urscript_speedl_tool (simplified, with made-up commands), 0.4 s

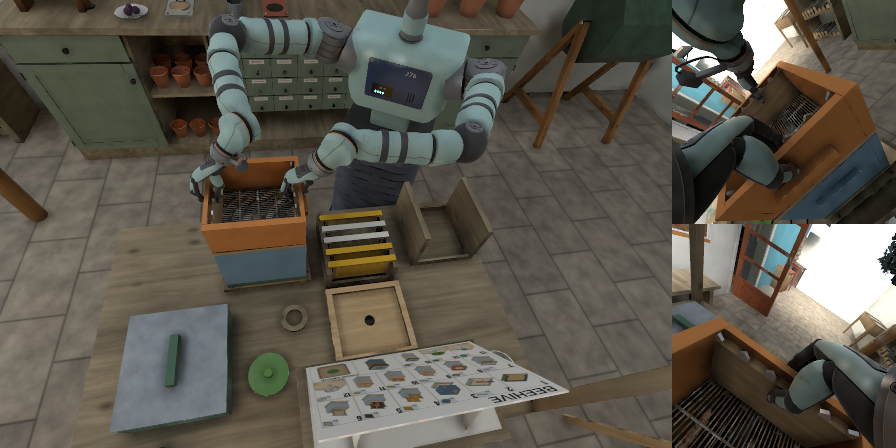R -258 666 514, 5 96 -27, -99 0 -17, 16, tips 12 24 104, 14 52 104, 4 53 105. L -45 664 548, 0 100 3, 99 0 16, 16, tips 12 -26 104, 18 -54 105, 3 -55 105. Base. Camera 985, 7 82 57, 100 -8 0

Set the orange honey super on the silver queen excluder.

right: speedl(in_tool([0.004, -0.001, -0.005, 0.00, 0.00, 0.00]), a=5)
right: rq_move(252)
right: set_thumb([0.000, 0.000, 0.000])
right: set_index([0.002, -0.002, 0.000])
right: set_middle([0.000, 0.000, 0.000])
left: speedl(in_tool([0.001, 0.000, -0.003, 0.00, 0.00, 0.00]), a=5)
left: rq_move(253)
left: set_thumb([0.001, 0.002, 0.002])
left: set_index([0.000, 0.000, 0.000])
left: set_middle([0.000, 0.000, 0.000])
set_base([0.000, 0.000, 0.000])
